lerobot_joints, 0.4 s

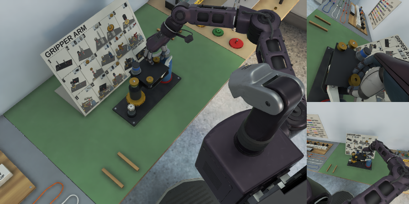R joints 96 34 -100 81 122 -56 -47, 542 -49 178, 0 0 -100, 11 99 0, 27, tips 13 19 105, 20 59 106, 5 59 106, -8 34 55, -18 33 48. Torso joints 606. Base. Camera -76 314 1022, 46 -26 -85, -49 -87 0
{"j1.pos": 95.9, "j2.pos": 34.0, "j3.pos": -99.9, "j4.pos": 80.8, "j5.pos": 121.8, "j6.pos": -56.4, "j7.pos": -46.9, "grip.pos": 34, "thumb_x.pos": 12.9, "thumb_y.pos": 19.4, "thumb_z.pos": 104.8, "index_x.pos": 20.3, "index_y.pos": 59.3, "index_z.pos": 105.8, "middle_x.pos": 5.0, "middle_y.pos": 58.8, "middle_z.pos": 105.6, "ring_x.pos": -8.3, "ring_y.pos": 33.6, "ring_z.pos": 55.0, "little_x.pos": -17.8, "little_y.pos": 33.2, "little_z.pos": 48.1, "t1.pos": 605.9, "forward.pos": 0.0, "left.pos": 0.0, "turn_left.pos": 0.0}

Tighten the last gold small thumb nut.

{"j1.pos": 92.7, "j2.pos": 30.5, "j3.pos": -95.1, "j4.pos": 72.0, "j5.pos": 126.4, "j6.pos": -67.9, "j7.pos": -63.9, "grip.pos": 34, "thumb_x.pos": 12.9, "thumb_y.pos": 19.5, "thumb_z.pos": 104.7, "index_x.pos": 20.3, "index_y.pos": 59.2, "index_z.pos": 105.9, "middle_x.pos": 4.9, "middle_y.pos": 58.8, "middle_z.pos": 105.5, "ring_x.pos": -8.3, "ring_y.pos": 33.6, "ring_z.pos": 54.7, "little_x.pos": -18.1, "little_y.pos": 33.3, "little_z.pos": 48.8, "t1.pos": 605.9, "forward.pos": 0.0, "left.pos": 0.0, "turn_left.pos": 0.0}
